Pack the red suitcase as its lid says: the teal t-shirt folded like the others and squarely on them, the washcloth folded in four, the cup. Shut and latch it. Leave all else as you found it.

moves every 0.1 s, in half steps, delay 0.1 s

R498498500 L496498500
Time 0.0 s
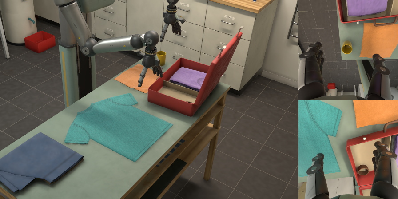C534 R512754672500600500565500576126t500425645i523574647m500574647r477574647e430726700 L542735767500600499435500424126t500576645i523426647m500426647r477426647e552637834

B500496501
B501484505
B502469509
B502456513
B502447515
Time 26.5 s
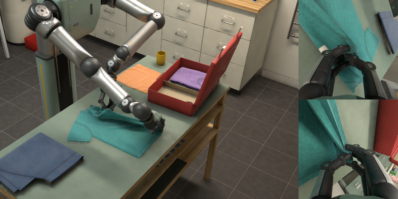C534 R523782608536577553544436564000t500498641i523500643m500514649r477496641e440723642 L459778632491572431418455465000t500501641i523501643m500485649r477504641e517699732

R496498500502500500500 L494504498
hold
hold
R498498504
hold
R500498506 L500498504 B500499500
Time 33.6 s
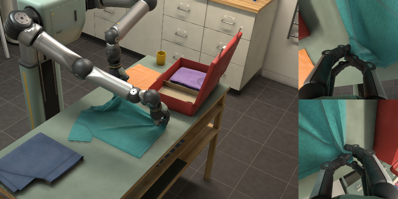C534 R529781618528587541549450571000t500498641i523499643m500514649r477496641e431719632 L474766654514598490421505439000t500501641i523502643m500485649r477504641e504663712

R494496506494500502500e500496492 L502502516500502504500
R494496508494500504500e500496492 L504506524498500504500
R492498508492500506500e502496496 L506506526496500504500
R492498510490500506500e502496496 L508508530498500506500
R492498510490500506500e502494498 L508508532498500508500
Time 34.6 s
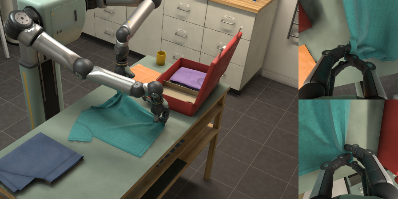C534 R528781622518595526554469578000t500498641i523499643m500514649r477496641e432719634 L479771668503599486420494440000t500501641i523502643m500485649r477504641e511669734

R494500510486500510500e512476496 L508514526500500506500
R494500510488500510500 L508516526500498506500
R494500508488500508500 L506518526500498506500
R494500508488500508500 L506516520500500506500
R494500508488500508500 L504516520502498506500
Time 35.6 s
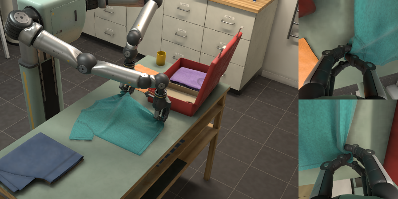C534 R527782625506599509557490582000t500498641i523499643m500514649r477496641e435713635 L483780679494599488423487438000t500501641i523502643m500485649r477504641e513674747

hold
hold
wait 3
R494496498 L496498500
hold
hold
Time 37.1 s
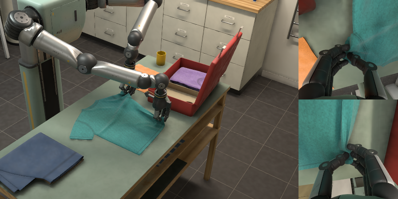C534 R527782624506599509557490582001t500492643i523507646m500511648r477506645e435713635 L483781680493599488423487438001t500507644i523493646m500488648r477493645e513674748

Rt500495502i500501501 Lt500505502i500498501m500502499
Rt500499500m500499499 Lt500501500
Rt500501500 Li500501499m500499500
Rm500501501 Lt500498499
hold
Lt500499500
hold
R494498500t500498500i500503500m500502500r500503500 L498500498502500498500t500502500i500497500m500498500r500497500
R494500500502500498500 L498504500504500498500
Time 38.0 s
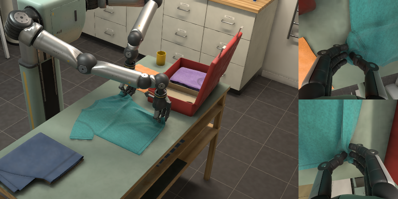C534 R527782624506599509557490582004t500488645i523509647m500510647r477509647e435713635 L483781680493599488423487438003t500511645i523491646m500490646r477491646e513674748

R492504498504498496500r500502500 L498508500506500498500m500498500
R492506498506498496500 L498508500506498496500
R494506498506500496500 L498508500506498496500t500501500
R494504498506500496500 L498508502506500496500
R494502500 L498506500
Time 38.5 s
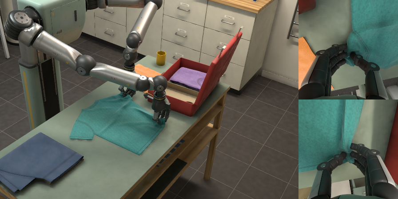C534 R527784624508599512556485582008t500487645i523512647m500512647r477512647e434715634 L483784680495600493423492436007t500513645i523488646m500488646r477488646e513675743

R494500500
hold
Rt500502500i500497500m500497500r500498500 Lt500498500i500501500m500501500r500501500
Rt500505500i500494500m500494500r500495500 Lt500495500i500504500m500505500r500504500
Rt500505500r500494500
Rt500505500i500494500m500494500r500494500 Lt500495500i500504500m500505500r500504500
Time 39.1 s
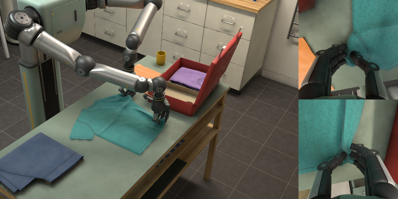C534 R527785624509599514555483582004t500488645i523510647m500510647r477510647e433716634 L483785680496600494423493437005t500512645i523489646m500489646r477489646e512675741

Rt500506500i500493499m500493499r500494500 Lt500495500i500504500m500505500r500505500
Ri500493499m500492498r500494499 Lt500494499i500504500m500506499
Rt500504498i500498499m500494498r500498499 Lt500493499i500505500m500507499r500505500
Rt500508497i500497499m500491497r500497499 Lt500498499i500505500m500503499r500505500
Rt500512495i500495498m500489496r500496499 Li500505500r500505500
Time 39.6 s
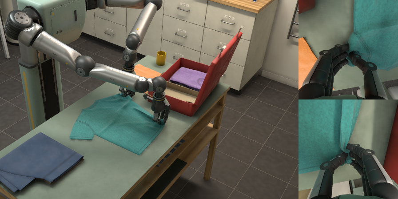C534 R526784624509599514555483582000t500490646i523503647m500509649r477502646e433716634 L483784680496600494423493437000t500509647i523495647m500491648r477496647e512675741

Rt500512495r500496499 Lt500494498i500501500m500505498r500501500
Lt500491497i500501499m500507498r500501499
L496500500t500488495i500502498m500508497r500502498
Rr500499499 Lt500487494i500503498m500509496r500503498
hold
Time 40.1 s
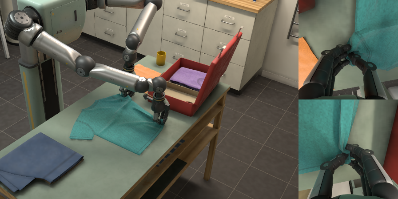C534 R526784624509599514555483582000t500492646i523500646m500509649r477498645e433716634 L483784680496600494423493437000t500508646i523498646m500491648r477499645e512675741

hold
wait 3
R496496500504500498500 L496494496502498500500
R496496498506500496500 L494488494504498500500
R496494496508500494500 L494484490506498500500
R498492496510500492500 L492482486506496500500
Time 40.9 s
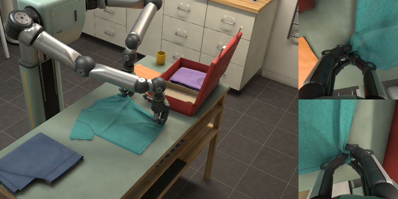C534 R527784624511598517555480581000t500492646i523500646m500509649r477498645e433717634 L483783679496600496424494436000t500507646i523499645m500490648r477500645e512674738

R498494496510500492500t500511495 L490482486508494500500
R498492496510500492500 L488480484508496500500
R496492496512500492500 L488478480508494500500
R496492496514500490500m500488495 L486478478508492498500
R498492494516500490500 L484480478510492498500
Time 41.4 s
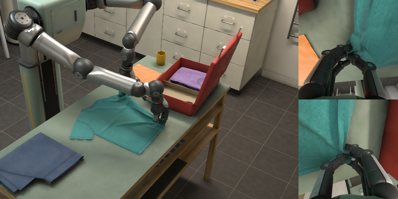C534 R527783623518595527553468578000t500492646i523499646m500510649r477498645e431720633 L480778675496600503427499431000t500507645i523499645m500489648r477501645e511671729

R498494494516500490500 L484480476510490498500
R496492494516500488500 L482478472512488498500
R494494494518500488500 L480478470512486498500e476474436
R494494492518500488500 L478480466512484496500e470464430
R496492490518500486500 L476480464514484496500e466466430
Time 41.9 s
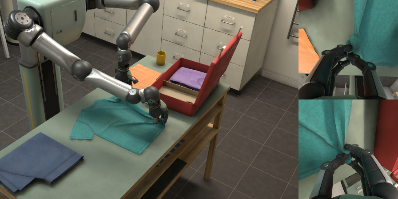C534 R528782622527588540549452573000t500492646i523499646m500510649r477498645e430721632 L477773668496599511434506425000t500507645i523499645m500489648r477501645e507667718

R494494492518500488500 L474484464514482496500e460474428
R494494492518500488500 L476486466512482494500e462484436
R494498494516500490500 L478492468510484492500e464496442
R492500494514500490500 L478498470508484490500e462494446
R492498492512502492500 L480500474508484490500e458492446
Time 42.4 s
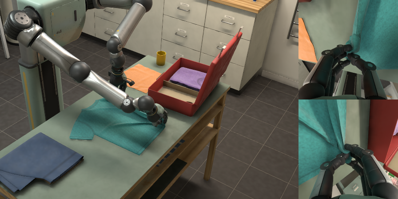C534 R527781619536577553543436563000t500493646i523499646m500510649r477498645e429721628 L471770659499597522448518417000t500506645i523499645m500489648r477501645e497661700

R492498494510500492500 L482500476506486490500e460494452
R494496494510500492500 L482500478506488488500e462500456
R492498496510500494500 L482502480504488488500m500512496e460500458
R492498494508500494500 L484504482504488488500e462500462
R492498496508500494500 L486504484502490488500e462502464
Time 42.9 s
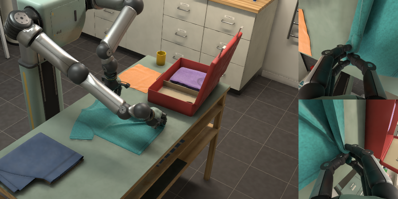C534 R526781617542567561538426556000t500493645i523499646m500510649r477498645e427720623 L466770652506595529463529412000t500506645i523499645m500489649r477501645e484660685

R492498498506500496500 L486506486502492488500e464504468
R494496498504500496500 L488506488502492488500
R494496498504500496500 L490506490502494490500
R494496500504500498500 L492504492500494492500
hold
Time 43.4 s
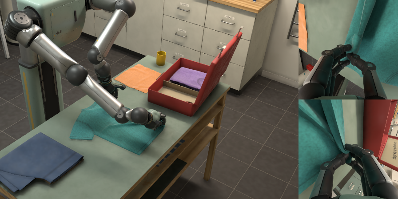C534 R525781616544562565535422552000t500493645i523499646m500510649r477498645e426720620 L463772648513594532473535410000t500506645i523499645m500489649r477501645e477661679

hold
hold
hold
hold
R498496506 L500500504
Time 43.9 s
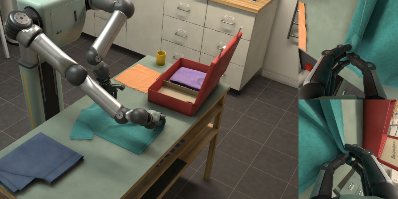C534 R525781616544562565535421551000t500493645i523499646m500510649r477498645e426720620 L463772648514594532474535410000t500506645i523499645m500489649r477501645e476661679

hold
hold
hold
hold
R498496506 L500500500t500491496m500512496
R498496508t500508497i500500499m500489496r500502501 L498502500t500493497i500499500m500510496r500498500
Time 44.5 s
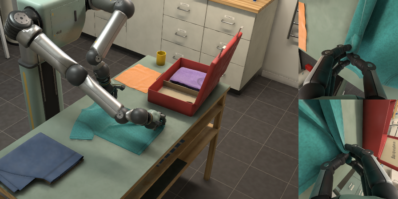C534 R526781616544562565535421551000t500493645i523499646m500510649r477498645e426720620 L463772648514594532474535410000t500506645i523499645m500489649r477501645e477661679

R498496508t500501499i500506501m500495497r500507502 Lt500500499i500495501m500505497r500493501
R498496506t500494499i500513501m500501497r500513502 Lt500508500i500489501m500499498r500487502
Rt500492499i500514501m500503497r500513501e498490486 Lt500510500i500489501m500498498r500488502
R498496504t500491500e496484474 Lt500510500m500497498
Rt500498500i500501500m500500499r500502500e496482470 Lt500502500i500499500m500501499r500499500
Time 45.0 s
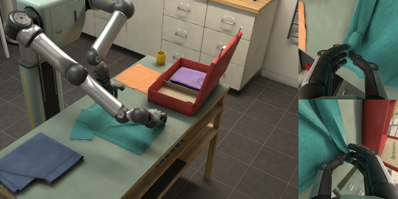C534 R526780617544562565535421551006t500488645i523511646m500511647r477510646e427719620 L463773648514594532474535410007t500512645i523489646m500488647r477489647e476662678

Rt500498500i500501500m500501500r500503500 L498500498t500502500i500498500m500499500r500498500
R496494504i500501500m500501500 L498500496
R496492506t500496500i500505500m500505500r500506500 L496500496t500504500i500495500m500495500r500495500
R496492506t500499500i500502500m500501500r500501500 L496500496t500501500i500499500m500499500r500499500
R496492506t500496500i500504500m500504500r500504500 Lt500503500i500497500m500496500r500496500
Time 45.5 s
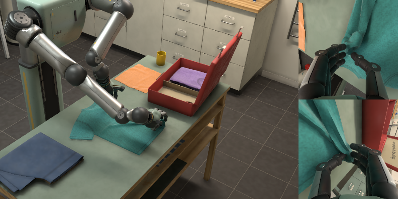C534 R526780617544562565535421551013t500484645i523514646m500514646r477515646e426718617 L462773646514594532474535410013t500516645i523485646m500485646r477485647e476662678

R496492504t500494500i500505500m500505500r500505500 Lt500506500i500494500m500494500r500494500
hold
Re498488484
R496496504m500502500e498480474 L498498500
Rt500498500i500503500m500503500r500502500e498482476 Lt500502500i500498500m500498500r500498500
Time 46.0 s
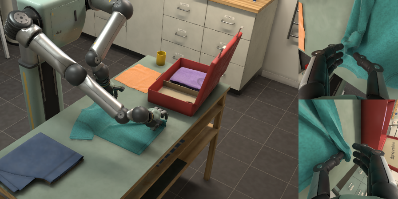C534 R527779617544562565535421551024t500478645i523519646m500520646r477520646e426716615 L462773646514594532474535410025t500522645i523479646m500479646r477479647e475662677

R494494504t500498500r500503500 L496500498t500503500i500497500m500497500r500497500
R496490504t500498500i500503500m500503500e500502504 L496498494i500498500r500498500
R494486500t500496500i500504500m500503500r500504500 L496492492t500504500i500496500m500496500r500496500
R490486498t500497500i500502500r500502500 L496486492t500502500i500498500m500498500r500498500
R488482494t500495500i500504500m500504500r500504500 L494482492t500505500i500495500m500495500r500495500
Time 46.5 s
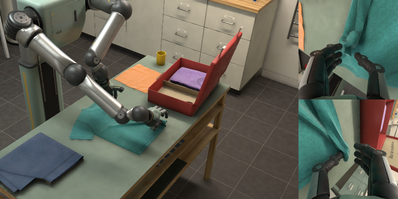C534 R526777617544562565535422551031t500475645i523524646m500524646r477524646e426716614 L461772644514594532474535410033t500526645i523475646m500475646r477475647e473662676

R488480492t500498500i500502500m500502500r500502500 L494478492t500502500i500498500m500498500r500498500
R486478488t500497500i500504500m500504500r500504500 L496474494t500505500i500496500m500496500r500496500
R486476488 L498474498i500497500m500497500r500497500
R486474490498500500500t500498500m500502500r500502500 L500474502498502500500
R484470490494500502500 L500474506496504502500
